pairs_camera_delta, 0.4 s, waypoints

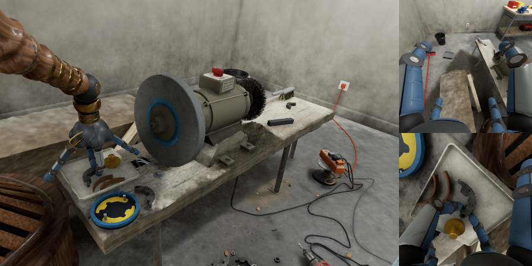R -349 116 887, -8 87 48, -58 -43 69, 29, tips 0 -24 179, 143 0 160, 0 25 179, -145 0 158. L -639 -772 989, 70 28 66, 71 -35 -61, 195, tips 0 110 179, 110 0 179, 0 -110 179, -110 0 179. Base. Camera 579, 8 -87 -48

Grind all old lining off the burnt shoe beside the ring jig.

R: position x=+1 y=-6 z=-3 grip=-1 thumb thumb_x=+0 thumb_y=+0 thumb_z=+0 index index_x=+3 index_y=+0 index_z=-3 middle middle_x=+0 middle_y=+0 middle_z=+0 ring ring_x=-2 ring_y=+0 ring_z=-2 | L: position x=+0 y=+0 z=+0 | base forward=+0 left=+0 turn_left=+0.0
